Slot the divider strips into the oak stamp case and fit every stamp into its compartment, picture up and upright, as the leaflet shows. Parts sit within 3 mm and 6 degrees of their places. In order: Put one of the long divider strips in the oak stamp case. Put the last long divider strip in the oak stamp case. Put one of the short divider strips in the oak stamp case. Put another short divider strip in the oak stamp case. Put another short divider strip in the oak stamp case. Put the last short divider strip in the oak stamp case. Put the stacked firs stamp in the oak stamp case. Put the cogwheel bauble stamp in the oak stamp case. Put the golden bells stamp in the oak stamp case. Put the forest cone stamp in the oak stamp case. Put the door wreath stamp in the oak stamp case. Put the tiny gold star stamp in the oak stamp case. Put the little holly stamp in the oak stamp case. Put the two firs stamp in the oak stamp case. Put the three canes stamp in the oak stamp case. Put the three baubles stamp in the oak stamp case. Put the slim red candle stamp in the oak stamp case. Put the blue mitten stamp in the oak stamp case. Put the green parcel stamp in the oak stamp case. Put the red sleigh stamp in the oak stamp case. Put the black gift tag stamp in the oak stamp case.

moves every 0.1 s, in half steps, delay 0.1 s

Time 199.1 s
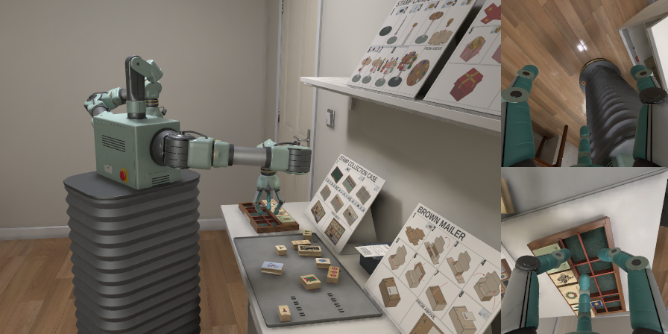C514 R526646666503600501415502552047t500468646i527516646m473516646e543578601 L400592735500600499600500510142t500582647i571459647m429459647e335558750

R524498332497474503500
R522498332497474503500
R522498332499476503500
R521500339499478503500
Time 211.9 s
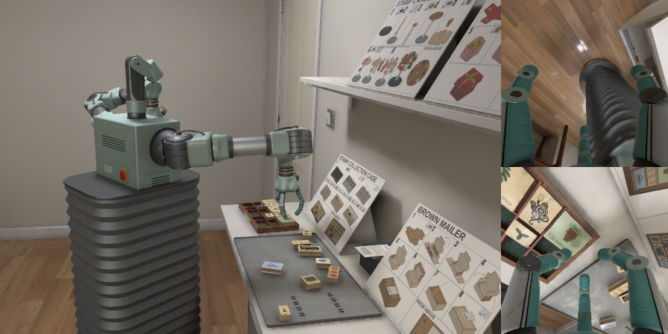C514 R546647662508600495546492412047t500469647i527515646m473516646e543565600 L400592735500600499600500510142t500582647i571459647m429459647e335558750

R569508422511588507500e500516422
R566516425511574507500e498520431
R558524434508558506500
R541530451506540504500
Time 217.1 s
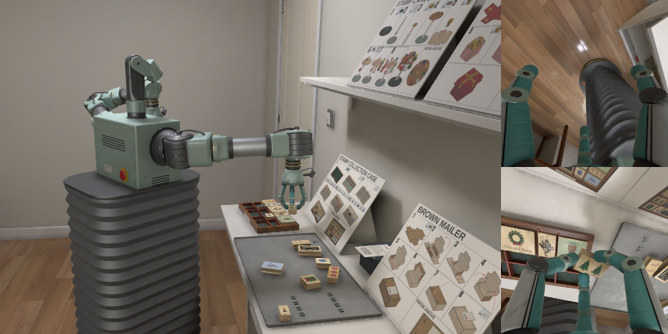C514 R547640671503600501497501400029t500481645i522512646m480511646e544565598 L400593735500600499600500510142t500582647i571459647m429459647e335558750

R407498651506472494500
R409498650506472494500
R407498651506472494500
R411500645504474492500i494498498
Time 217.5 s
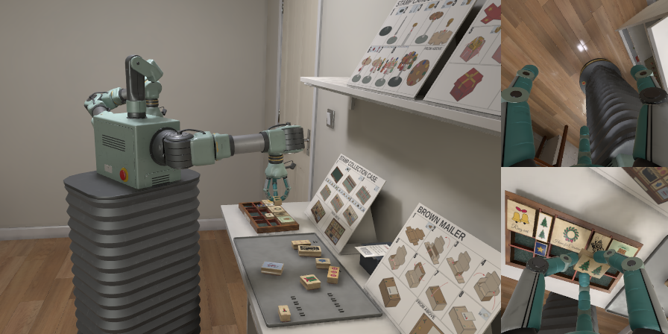C514 R533640695505600504512504401028t500481645i521512646m480511646e539566621 L400592735500600499600500510142t500582647i571459647m429459647e335558750

R415504638504478492500
R426512619503482495500
R438520599503486497500
R456528569
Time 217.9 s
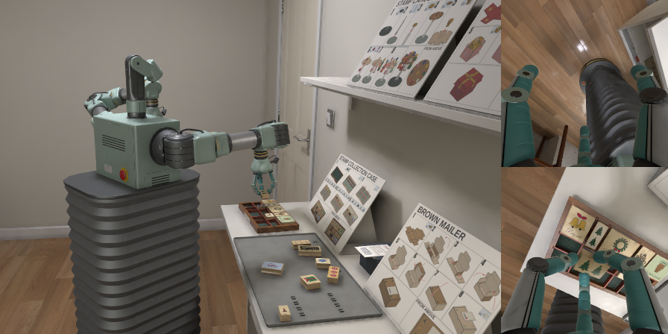C514 R520641717508599506524504403028t500481645i521512646m480511646e529567643 L400593735500600499600500510142t500582647i571459647m429459647e335558750

R472532543t500501500
R486530521
R494524506
R498514501i493499498
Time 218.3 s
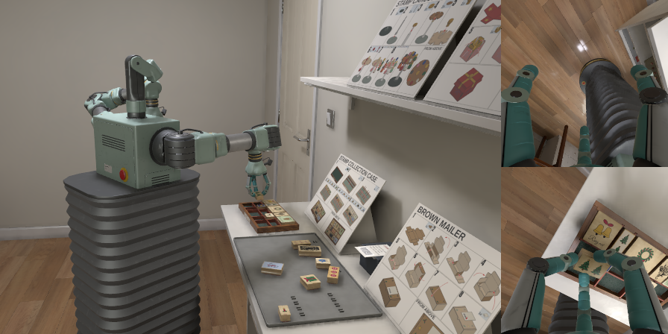C514 R515647725508599507527505404030t500480646i522512646m479511646e522571652 L400593735500600499600500510142t500582647i571459647m429459647e336558750

R499508498
hold
Rm508499497
Ri492499497
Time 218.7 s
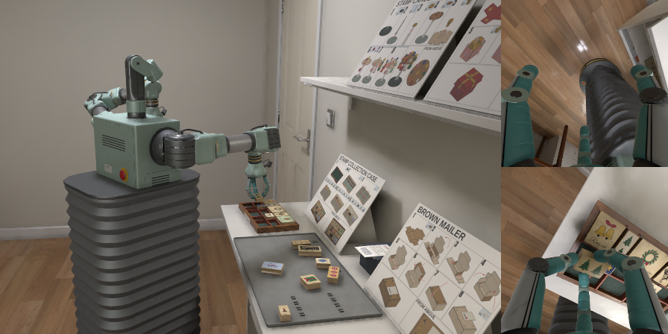C514 R515649725508599507527505404030t500480646i522512646m479511646e521573653 L400592735500600499600500509142t500582647i571459647m429459647e336558750

R501498496
hold
Rt500501500
Rt500500499m508500498
Rt500500499
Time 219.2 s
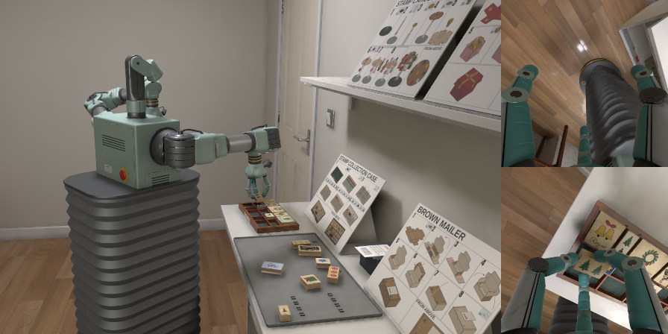C514 R515649725508599508527505404030t500481646i522512646m479511646e521573653 L400593735500600499600500510142t500582647i571459647m429459647e336558750

Rt500499500
R501496496t500502499i494497498m507497497
hold
hold
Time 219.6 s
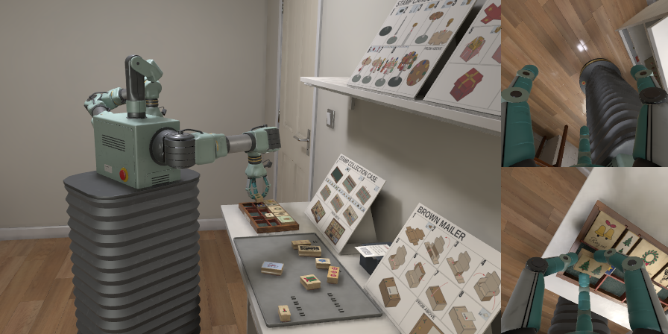C514 R515649725508599508527505404031t500480645i522512646m479512646e521573653 L400593735500600499600500510142t500582647i571459647m429459647e336558750

R499500498497500499500t500502500i493498498
R500504500494502500500m506498498
R499508503490502501500
R497510505490504501500
